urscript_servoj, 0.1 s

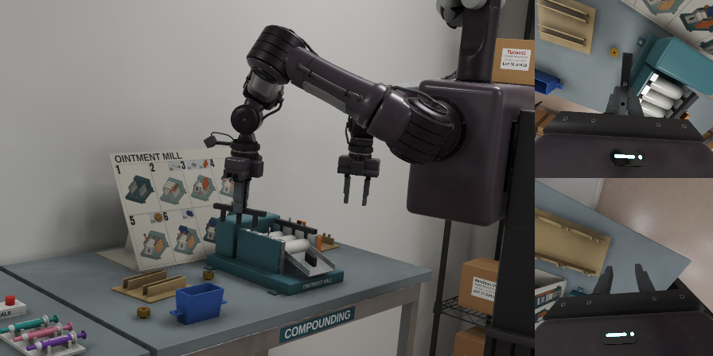R joints 125 63 -132 104 -76 12 18, 460 -359 152, 0 0 -100, -95 -32 0, 40. L joints 115 18 -121 85 -69 25 -15, 540 93 179, 1 0 -100, 16 -99 0, 13. Torso joints 803. Base. Camera -428 1528 549, 52 -84 -17, -84 -54 8
servoj([2.1749, 1.0927, -2.3049, 1.8105, -1.3228, 0.2106, 0.3191]) # right
rq_move(163) # right
servoj([2.0135, 0.3065, -2.1074, 1.4898, -1.2064, 0.4383, -0.2554]) # left
rq_move(225) # left
set_torso([0.803])
set_base([0.000, 0.000, 0.0000])

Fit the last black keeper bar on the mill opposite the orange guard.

servoj([2.1735, 1.0904, -2.3046, 1.8091, -1.3217, 0.2112, 0.3199]) # right
servoj([2.0247, 0.2298, -2.0781, 1.5405, -1.1846, 0.4500, -0.3838]) # left
rq_move(237) # left
set_base([0.000, 0.000, 0.0002])
